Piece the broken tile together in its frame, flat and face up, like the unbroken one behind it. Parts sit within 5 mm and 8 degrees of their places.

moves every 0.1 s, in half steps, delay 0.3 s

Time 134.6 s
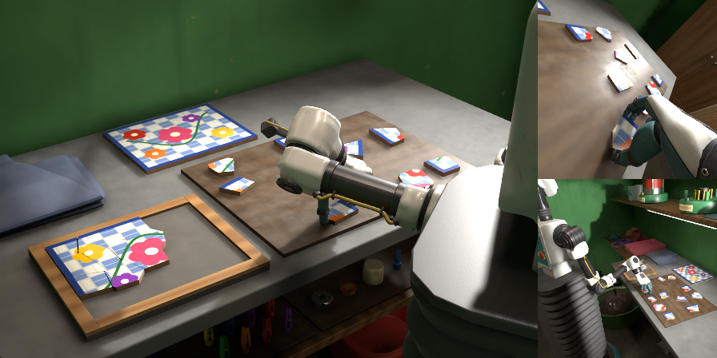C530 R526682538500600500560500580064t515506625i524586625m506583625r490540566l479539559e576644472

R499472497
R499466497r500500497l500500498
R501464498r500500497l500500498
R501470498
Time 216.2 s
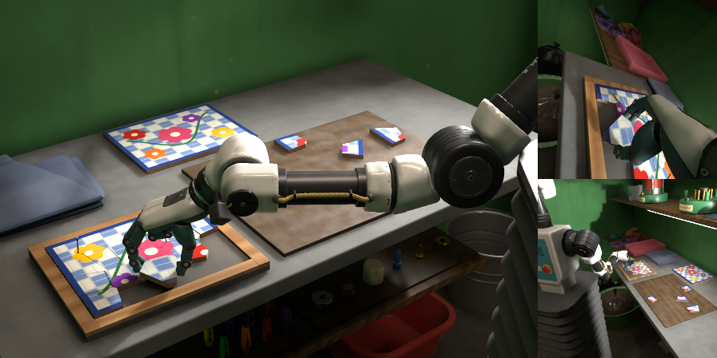C530 R453678488484599501401484505049t515514624i524579626m506577625r490543556l478542551e563628478

hold
hold
R503496499
hold
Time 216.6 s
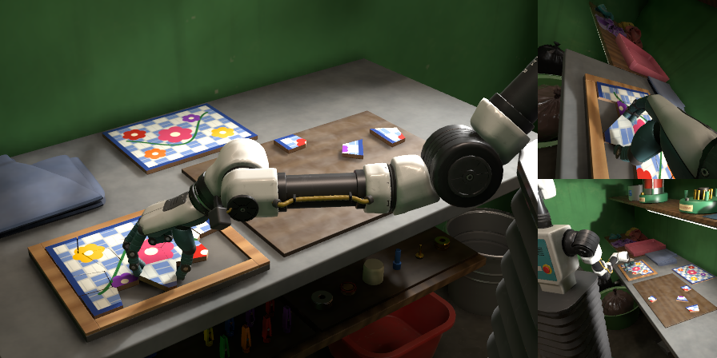C530 R453679488484599501402484505049t515514624i524579626m506577625r490543556l478542551e563628478

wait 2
R501498498t500505500i500497500m500498500
Rt500499500i500499500m500499500
Rt500498500i500502500m500502500
R503498499t500496500i500504500m500504500
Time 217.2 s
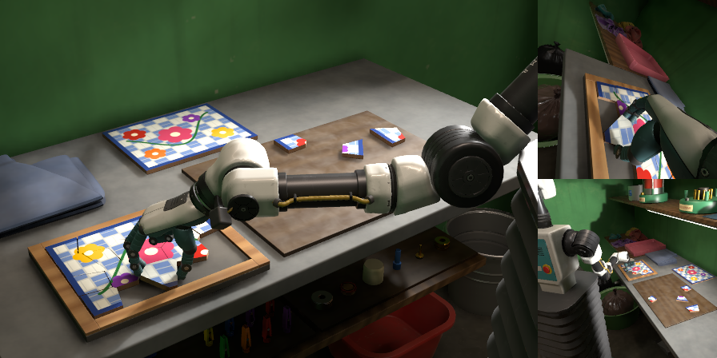C530 R453679488484599501402484505049t515514624i524579626m506577625r490543556l478542551e563628478

R503496499t500496500i500505500m500505500
R503490499
R503480499t500497500
R501468498499500497500t500499500m500501500r500499502l500499501
